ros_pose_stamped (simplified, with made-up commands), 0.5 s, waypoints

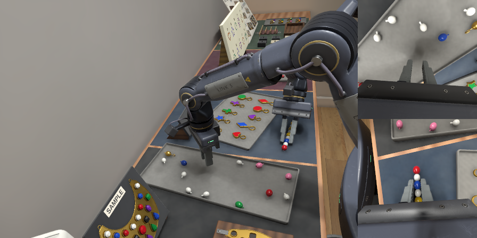R 350 -47 856, -3 57 -82, 100 4 0, 15. L 528 163 890, 0 -6 -100, 75 -66 4, 22. Base. Camera 205 719 1440, 49 -69 -53, -85 -50 -14
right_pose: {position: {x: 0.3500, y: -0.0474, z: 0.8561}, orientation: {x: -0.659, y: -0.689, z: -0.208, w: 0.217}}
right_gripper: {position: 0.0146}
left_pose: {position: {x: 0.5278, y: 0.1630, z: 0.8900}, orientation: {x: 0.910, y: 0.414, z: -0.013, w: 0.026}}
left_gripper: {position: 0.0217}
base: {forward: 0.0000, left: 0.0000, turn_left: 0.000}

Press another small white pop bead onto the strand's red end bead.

right_pose: {position: {x: 0.3500, y: -0.0475, z: 0.8560}, orientation: {x: -0.659, y: -0.689, z: -0.208, w: 0.217}}
right_gripper: {position: 0.0000}
left_pose: {position: {x: 0.5782, y: 0.2056, z: 0.8862}, orientation: {x: 0.725, y: 0.688, z: -0.021, w: 0.025}}
